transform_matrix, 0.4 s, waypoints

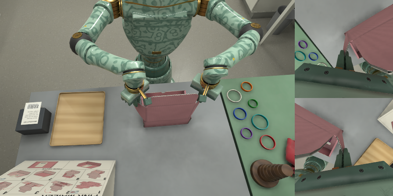R 589 -132 191, 9 1 -100, 69 -72 5, 2. L 584 146 193, 7 1 -100, -66 -75 -6, 2. Base. Camera 926 -115 911, -45 4 -89, 6 100 2
right matrix: 0.716 0.692 0.087 0.589 0.694 -0.720 0.008 -0.132 0.068 0.054 -0.996 0.191; gripper: 0.002
left matrix: 0.750 -0.657 0.075 0.584 -0.660 -0.751 0.009 0.146 0.051 -0.056 -0.997 0.193; gripper: 0.002
base: 0.000 0.000 0.000

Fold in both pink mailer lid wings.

right matrix: 0.886 0.449 0.115 0.578 0.451 -0.893 0.012 -0.118 0.108 0.041 -0.993 0.189; gripper: 0.000
left matrix: 0.908 -0.407 0.099 0.573 -0.410 -0.912 0.009 0.133 0.086 -0.049 -0.995 0.189; gripper: 0.000
